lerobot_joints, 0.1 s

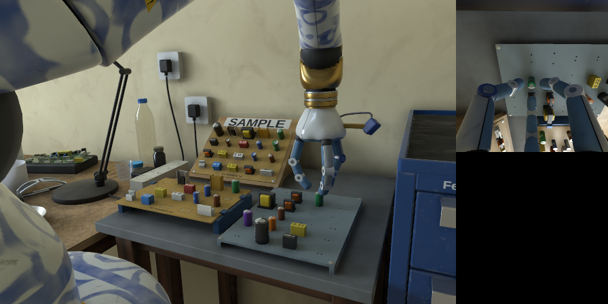R joints 28 54 34 75 -32 61 -139, 619 -81 46, -1 -1 -100, -87 49 1, 31, tips 0 -24 147, 20 12 147, -21 11 147. Torso joints 511. Base. Camera -13 -245 277, 84 49 -24, 49 -87 -5
{"j1.pos": 27.7, "j2.pos": 54.1, "j3.pos": 34.4, "j4.pos": 74.7, "j5.pos": -32.2, "j6.pos": 61.5, "j7.pos": -139.5, "grip.pos": 22, "thumb_x.pos": 0.0, "thumb_y.pos": -23.8, "thumb_z.pos": 146.6, "index_x.pos": 20.1, "index_y.pos": 11.7, "index_z.pos": 147.0, "middle_x.pos": -20.6, "middle_y.pos": 11.4, "middle_z.pos": 146.9, "t1.pos": 511.3, "forward.pos": 0.0, "left.pos": 0.0, "turn_left.pos": 0.0}

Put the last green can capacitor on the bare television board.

{"j1.pos": 27.6, "j2.pos": 54.1, "j3.pos": 34.3, "j4.pos": 75.0, "j5.pos": -32.4, "j6.pos": 61.1, "j7.pos": -139.2, "grip.pos": 22, "thumb_x.pos": 0.0, "thumb_y.pos": -23.8, "thumb_z.pos": 146.7, "index_x.pos": 20.0, "index_y.pos": 11.6, "index_z.pos": 147.0, "middle_x.pos": -20.6, "middle_y.pos": 11.2, "middle_z.pos": 146.1, "t1.pos": 511.3, "forward.pos": 0.1, "left.pos": 0.0, "turn_left.pos": 0.0}
